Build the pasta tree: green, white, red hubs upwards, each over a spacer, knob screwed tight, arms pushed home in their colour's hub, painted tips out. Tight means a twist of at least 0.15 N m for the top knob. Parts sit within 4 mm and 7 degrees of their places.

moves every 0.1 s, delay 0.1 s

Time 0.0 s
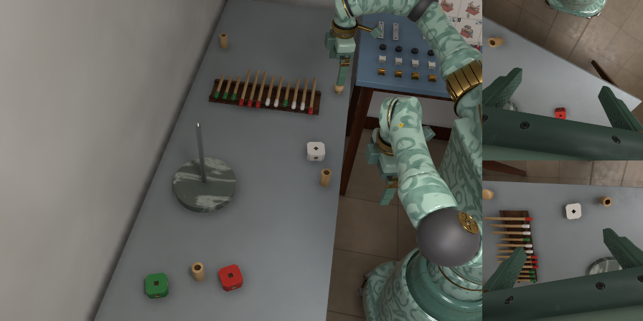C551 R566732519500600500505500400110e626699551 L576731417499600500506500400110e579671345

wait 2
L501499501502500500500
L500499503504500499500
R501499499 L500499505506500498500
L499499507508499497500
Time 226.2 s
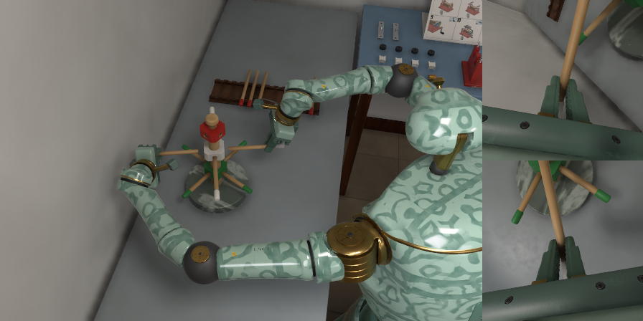C551 R515770479465594498493500600011e605720495 L435768473509549587504587450011e477740370

L503499500
hold
hold
hold
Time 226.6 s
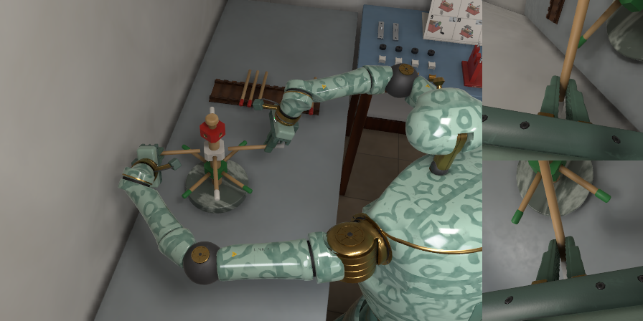C551 R515770479465594498493500600011e605720495 L436768473510549586504587450011e477740370

hold
R499499499 L502499499
R497499499 L504499500
R495499499 L507499500
R494499499 L509499500
R494499499 L509499500
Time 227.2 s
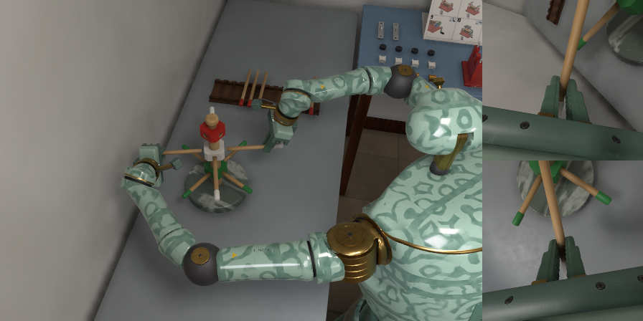C551 R514769479465594498493500600011e603720494 L438768473510549586504587450011e477740369

R494499499 L507500500
R495499499 L505500500
R497499499 L504499500500500500500
hold
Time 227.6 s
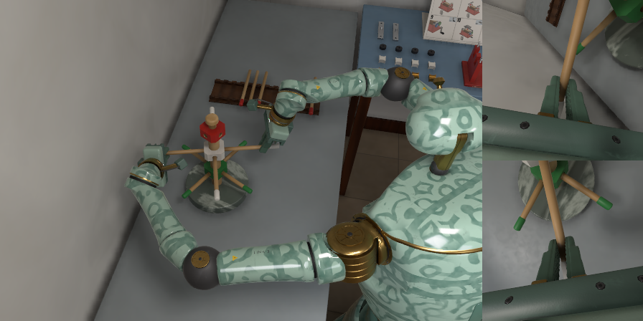C551 R511769478465594498493500600011e601720492 L440768473509549587504587450011e477740367

L505500501
hold
hold
R500500500 L502500501
R501500500 L499500501
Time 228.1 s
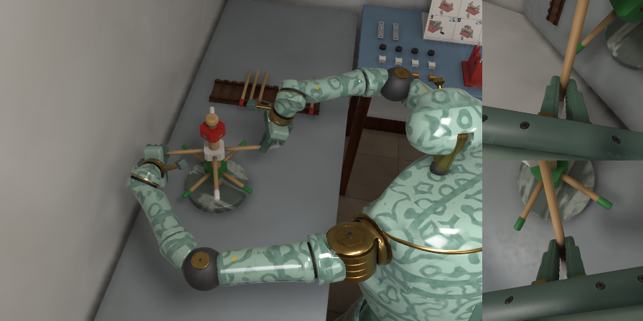C551 R511769478465594498494500600011e601720492 L440768473509549587504587450011e477740366

R502499500 L498499500
hold
hold
R502499500500500500511 L498499499500499501511
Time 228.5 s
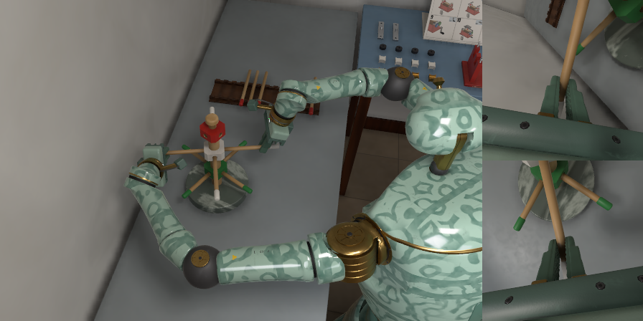C551 R511770478465594498493499600011e601721492 L440768473510549586504587450011e477740367

hold
R501499500
hold
R504499500500500498500 L497499499500499501500
